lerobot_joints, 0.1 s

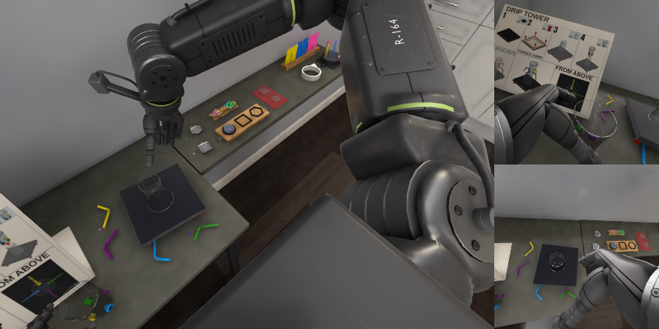R joints 115 45 -117 119 90 -64 113, 456 -110 324, -26 48 -84, 74 -46 -49, 81, tips 13 -17 100, 17 94 102, 3 95 102, -10 96 99, -24 93 81. L joints -33 43 -14 121 -23 -20 123, 377 210 102, 45 -69 -57, -84 -55 0, 81, tips 13 16 100, 17 -93 103, 3 -96 102, -11 -96 99, -22 -89 85. Torso joints 802. Base. Head -41 54. Camera 107 -48 702, 44 -38 -81, -66 -75 0
{"right_j1.pos": 115.3, "right_j2.pos": 45.4, "right_j3.pos": -116.9, "right_j4.pos": 119.2, "right_j5.pos": 89.9, "right_j6.pos": -64.0, "right_j7.pos": 112.9, "right_grip.pos": 100, "right_thumb_x.pos": 12.6, "right_thumb_y.pos": -16.8, "right_thumb_z.pos": 99.6, "right_index_x.pos": 17.2, "right_index_y.pos": 93.8, "right_index_z.pos": 102.2, "right_middle_x.pos": 3.3, "right_middle_y.pos": 95.5, "right_middle_z.pos": 101.9, "right_ring_x.pos": -10.3, "right_ring_y.pos": 96.3, "right_ring_z.pos": 99.3, "right_little_x.pos": -23.8, "right_little_y.pos": 93.1, "right_little_z.pos": 81.5, "left_j1.pos": -32.6, "left_j2.pos": 43.4, "left_j3.pos": -14.2, "left_j4.pos": 120.7, "left_j5.pos": -23.5, "left_j6.pos": -20.1, "left_j7.pos": 123.1, "left_grip.pos": 100, "left_thumb_x.pos": 12.6, "left_thumb_y.pos": 15.9, "left_thumb_z.pos": 100.1, "left_index_x.pos": 17.4, "left_index_y.pos": -92.7, "left_index_z.pos": 102.7, "left_middle_x.pos": 3.5, "left_middle_y.pos": -95.8, "left_middle_z.pos": 102.5, "left_ring_x.pos": -10.7, "left_ring_y.pos": -96.1, "left_ring_z.pos": 99.3, "left_little_x.pos": -22.4, "left_little_y.pos": -89.4, "left_little_z.pos": 84.6, "t1.pos": 801.6, "forward.pos": 0.0, "left.pos": 0.0, "turn_left.pos": 0.0, "pan.pos": -41.3, "tilt.pos": 54.4}

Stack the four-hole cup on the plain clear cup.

{"right_j1.pos": 115.3, "right_j2.pos": 45.5, "right_j3.pos": -116.9, "right_j4.pos": 119.2, "right_j5.pos": 89.9, "right_j6.pos": -64.0, "right_j7.pos": 112.9, "right_grip.pos": 100, "right_thumb_x.pos": 12.5, "right_thumb_y.pos": -17.5, "right_thumb_z.pos": 99.5, "right_index_x.pos": 18.0, "right_index_y.pos": 95.7, "right_index_z.pos": 100.5, "right_middle_x.pos": 3.4, "right_middle_y.pos": 95.5, "right_middle_z.pos": 101.8, "right_ring_x.pos": -10.2, "right_ring_y.pos": 96.5, "right_ring_z.pos": 99.2, "right_little_x.pos": -23.9, "right_little_y.pos": 93.1, "right_little_z.pos": 81.5, "left_j1.pos": -28.8, "left_j2.pos": 40.6, "left_j3.pos": -17.6, "left_j4.pos": 118.0, "left_j5.pos": -24.0, "left_j6.pos": -20.8, "left_j7.pos": 121.5, "left_grip.pos": 100, "left_thumb_x.pos": 12.6, "left_thumb_y.pos": 16.6, "left_thumb_z.pos": 100.1, "left_index_x.pos": 17.7, "left_index_y.pos": -95.8, "left_index_z.pos": 100.1, "left_middle_x.pos": 3.5, "left_middle_y.pos": -95.9, "left_middle_z.pos": 102.5, "left_ring_x.pos": -10.6, "left_ring_y.pos": -96.2, "left_ring_z.pos": 99.2, "left_little_x.pos": -23.4, "left_little_y.pos": -91.1, "left_little_z.pos": 83.4, "t1.pos": 801.6, "forward.pos": 0.1, "left.pos": 0.1, "turn_left.pos": 0.0, "pan.pos": -41.2, "tilt.pos": 54.3}
